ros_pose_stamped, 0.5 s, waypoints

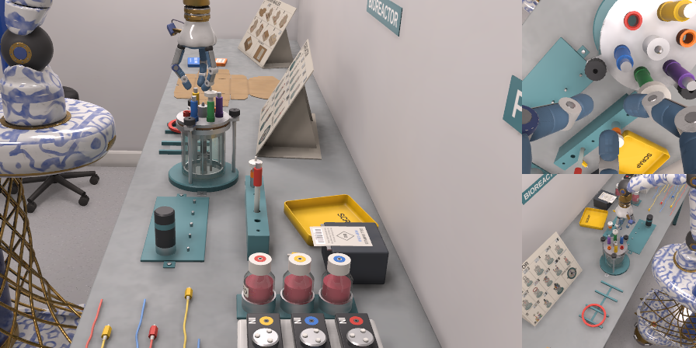R 439 68 278, 0 -1 -100, 91 40 0, 30, tips 0 -23 146, 20 11 146, -20 11 146. Base. Camera 702 -1297 668, -7 91 -41, 100 9 3
pose: {position: {x: 0.4388, y: 0.0681, z: 0.2784}, orientation: {x: 0.546, y: 0.838, z: -0.003, w: 0.003}}
gripper: {position: 0.0300}
thumb: {thumb_x: 0.0000, thumb_y: -0.0233, thumb_z: 0.1463}
index: {index_x: 0.0196, index_y: 0.0113, index_z: 0.1464}
middle: {middle_x: -0.0200, middle_y: 0.0115, middle_z: 0.1464}
base: {forward: 0.0000, left: 0.0000, turn_left: 0.000}

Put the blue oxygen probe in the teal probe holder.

pose: {position: {x: 0.4229, y: 0.1001, z: 0.2218}, orientation: {x: 0.592, y: 0.806, z: -0.003, w: -0.001}}
gripper: {position: 0.0305}
thumb: {thumb_x: 0.0000, thumb_y: -0.0225, thumb_z: 0.1465}
index: {index_x: 0.0196, index_y: 0.0112, index_z: 0.1466}
middle: {middle_x: -0.0205, middle_y: 0.0118, middle_z: 0.1463}
base: {forward: 0.0001, left: 0.0000, turn_left: 0.000}
